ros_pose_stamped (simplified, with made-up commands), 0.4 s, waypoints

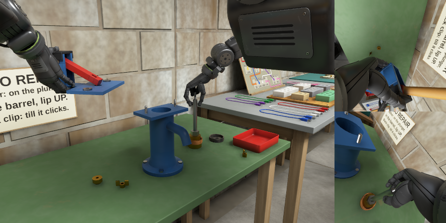R 543 -138 180, -2 -1 -100, 78 62 -2, 20, tips 11 23 104, 20 57 106, 5 54 103, -8 34 48, -18 35 43. L 517 333 347, 75 -66 -7, 11 1 99, 81, tips 13 10 103, 19 -95 102, 4 -94 105, -9 -96 100, -24 -82 89. Base. Camera -193 462 414, 81 -52 -27, -55 -84 -2
right_pose: {position: {x: 0.5425, y: -0.1381, z: 0.1798}, orientation: {x: -0.435, y: -0.900, z: 0.011, w: 0.006}}
right_gripper: {position: 0.0196}
right_thumb: {thumb_x: 0.0112, thumb_y: 0.0231, thumb_z: 0.1039}
right_index: {index_x: 0.0199, index_y: 0.0567, index_z: 0.1057}
right_middle: {middle_x: 0.0049, middle_y: 0.0539, middle_z: 0.1033}
right_ring: {ring_x: -0.0083, ring_y: 0.0344, ring_z: 0.0477}
right_little: {little_x: -0.0180, little_y: 0.0349, little_z: 0.0431}
left_pose: {position: {x: 0.5169, y: 0.3333, z: 0.3468}, orientation: {x: 0.655, y: 0.329, z: 0.254, w: 0.631}}
left_gripper: {position: 0.0806}
left_thumb: {thumb_x: 0.0132, thumb_y: 0.0099, thumb_z: 0.1030}
left_index: {index_x: 0.0189, index_y: -0.0950, index_z: 0.1018}
left_middle: {middle_x: 0.0038, middle_y: -0.0938, middle_z: 0.1052}
left_ring: {ring_x: -0.0093, ring_y: -0.0962, ring_z: 0.1000}
left_little: {little_x: -0.0239, little_y: -0.0822, little_z: 0.0888}
base: {forward: 0.0000, left: 0.0000, turn_left: 0.000}

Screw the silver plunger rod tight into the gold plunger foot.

right_pose: {position: {x: 0.5472, y: -0.1397, z: 0.1823}, orientation: {x: -0.093, y: -0.996, z: 0.004, w: -0.002}}
right_gripper: {position: 0.0198}
right_thumb: {thumb_x: 0.0113, thumb_y: 0.0227, thumb_z: 0.1040}
right_index: {index_x: 0.0199, index_y: 0.0561, index_z: 0.1057}
right_middle: {middle_x: 0.0049, middle_y: 0.0555, middle_z: 0.1051}
right_ring: {ring_x: -0.0083, ring_y: 0.0334, ring_z: 0.0543}
right_little: {little_x: -0.0176, little_y: 0.0332, little_z: 0.0481}
left_pose: {position: {x: 0.5162, y: 0.3334, z: 0.3495}, orientation: {x: 0.649, y: 0.335, z: 0.247, w: 0.636}}
left_gripper: {position: 0.0771}
left_thumb: {thumb_x: 0.0165, thumb_y: -0.0331, thumb_z: 0.1029}
left_index: {index_x: 0.0161, index_y: -0.0476, index_z: 0.1060}
left_middle: {middle_x: 0.0043, middle_y: -0.0619, middle_z: 0.1049}
left_ring: {ring_x: -0.0097, ring_y: -0.0737, ring_z: 0.1048}
base: {forward: 0.0001, left: -0.0002, turn_left: 0.000}
